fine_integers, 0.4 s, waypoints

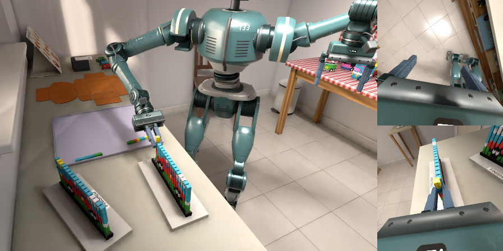R 520 -144 114, 62 62 -49, 71 -70 0, 13. L 348 391 361, 0 0 -100, 0 -100 0, 110. Base. Camera 1187 164 628, -82 -24 -51, -31 95 4
51972,-14389,11357,-22331,-9340,-13126,1325,34823,39111,36115,-31415,-13,-7,11000,0,0,0

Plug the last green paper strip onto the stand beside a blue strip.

52767,-14144,10976,-22339,-9329,-13136,844,34820,39112,36118,-31416,-13,-6,11000,10,-13,1
